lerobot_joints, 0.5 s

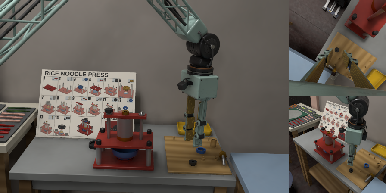R joints -5 43 90 1 49 4, 869 70 879, -2 1 -100, -1 100 1, 46. Torso joints 26. Camera 194 -965 1406, 40 87 -30, 91 -41 3
{"j1.pos": -4.6, "j2.pos": 42.6, "j3.pos": 90.0, "j4.pos": 0.6, "j5.pos": 48.7, "j6.pos": 3.6, "grip.pos": 26, "t1.pos": 26.4}

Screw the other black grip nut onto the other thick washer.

{"j1.pos": -4.5, "j2.pos": 45.3, "j3.pos": 91.8, "j4.pos": -0.1, "j5.pos": 42.9, "j6.pos": 3.2, "grip.pos": 26, "t1.pos": 26.5}
